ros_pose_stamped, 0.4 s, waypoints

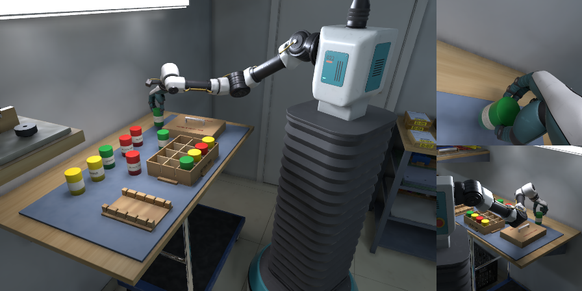R 419 -686 104, 0 0 -100, 15 -99 0, 43, tips 15 16 124, 24 74 125, 6 74 125, -10 40 61, -21 40 56. Base. Camera 962 550 603, -53 -71 -46, -81 59 1
pose: {position: {x: 0.4189, y: -0.6864, z: 0.1044}, orientation: {x: -0.997, y: -0.077, z: 0.002, w: 0.000}}
gripper: {position: 0.0429}
thumb: {thumb_x: 0.0151, thumb_y: 0.0160, thumb_z: 0.1244}
index: {index_x: 0.0241, index_y: 0.0738, index_z: 0.1252}
middle: {middle_x: 0.0059, middle_y: 0.0739, middle_z: 0.1254}
ring: {ring_x: -0.0097, ring_y: 0.0398, ring_z: 0.0615}
little: {little_x: -0.0209, little_y: 0.0398, little_z: 0.0556}
base: {forward: 0.0000, left: 0.0000, turn_left: 0.000}

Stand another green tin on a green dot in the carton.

pose: {position: {x: 0.4192, y: -0.6581, z: 0.1795}, orientation: {x: -0.993, y: -0.120, z: -0.001, w: -0.001}}
gripper: {position: 0.0280}
thumb: {thumb_x: 0.0161, thumb_y: 0.0341, thumb_z: 0.1215}
index: {index_x: 0.0230, index_y: 0.0651, index_z: 0.1235}
middle: {middle_x: 0.0059, middle_y: 0.0641, middle_z: 0.1226}
ring: {ring_x: -0.0097, ring_y: 0.0398, ring_z: 0.0585}
little: {little_x: -0.0209, little_y: 0.0400, little_z: 0.0531}
base: {forward: 0.0001, left: 0.0000, turn_left: 0.000}
